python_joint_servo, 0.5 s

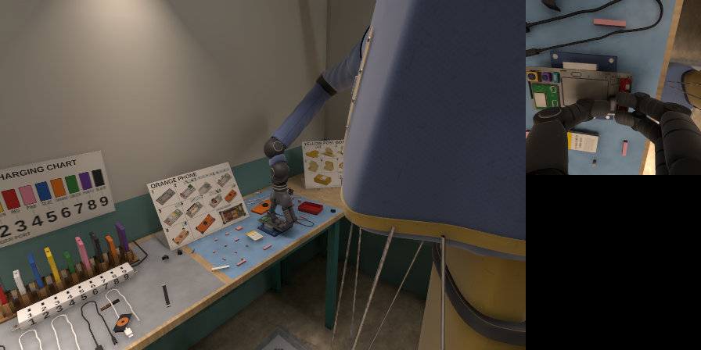R joints 70 70 -115 120 -53 -27 -19, 444 -432 36, 0 0 -100, -88 47 0, 5, tips 0 -15 159, 15 12 160, -15 13 160. Torso joints 920. Base. Camera 155 648 676, 30 -89 -33, -95 -30 -5
arm.servo_j([1.218, 1.216, -2.005, 2.099, -0.933, -0.474, -0.323])
arm.gripper.move(0.005)
arm.move_thumb(0.000, -0.015, 0.159)
arm.move_index(0.015, 0.012, 0.160)
arm.move_middle(-0.015, 0.013, 0.160)
torso.move(0.920)
base.move(0.000, 0.000, 0.000)

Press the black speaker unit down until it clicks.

arm.servo_j([1.222, 1.221, -2.001, 2.112, -0.945, -0.471, -0.314])
arm.gripper.move(0.010)
arm.move_thumb(0.000, -0.018, 0.159)
arm.move_index(0.015, 0.015, 0.160)
arm.move_middle(-0.015, 0.015, 0.160)
